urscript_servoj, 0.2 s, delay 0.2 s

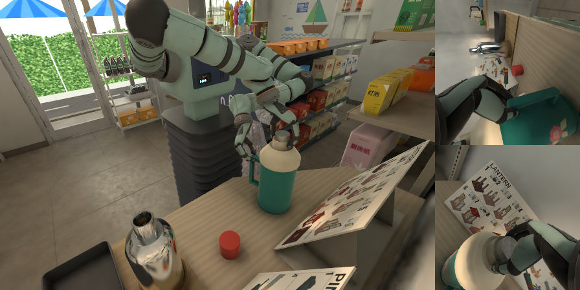R joints 108 45 -104 114 -139 72 -101, 465 -52 259, 1 -1 -100, 100 7 1, 43, tips 11 10 104, 19 66 105, 3 66 105. L joints 68 23 -87 118 34 -89 53, 377 -74 159, 69 15 -71, -22 98 0, 12, tips 13 -26 104, 18 -50 106, 3 -51 105. Torso joints 392. Base. Camera 746 -506 559, -68 52 -53, 63 78 -4
servoj([1.8861, 0.7841, -1.8155, 1.9820, -2.4179, 1.2599, -1.7655]) # right
rq_move(118) # right
set_thumb([0.011, 0.010, 0.104]) # right
set_index([0.019, 0.066, 0.105]) # right
set_middle([0.003, 0.066, 0.105]) # right
servoj([1.1785, 0.4016, -1.5228, 2.0593, 0.5889, -1.5540, 0.9321]) # left
rq_move(217) # left
set_thumb([0.013, -0.026, 0.104]) # left
set_index([0.018, -0.050, 0.106]) # left
set_middle([0.003, -0.051, 0.105]) # left
set_torso([0.392])
set_base([0.000, 0.000, 0.0000])

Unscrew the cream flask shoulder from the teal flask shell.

servoj([1.8168, 0.9252, -1.8019, 1.9615, -2.1774, 0.7912, -2.2959]) # right
rq_move(167) # right
set_thumb([0.017, 0.053, 0.089]) # right
set_index([0.017, 0.037, 0.096]) # right
set_middle([0.004, 0.049, 0.101]) # right
servoj([1.1786, 0.4032, -1.5234, 2.0582, 0.5880, -1.5518, 0.9310]) # left
rq_move(255) # left
set_thumb([0.019, -0.064, 0.082]) # left
set_index([0.016, -0.021, 0.090]) # left
set_middle([0.004, -0.038, 0.099]) # left
set_base([0.000, 0.000, -0.0001])
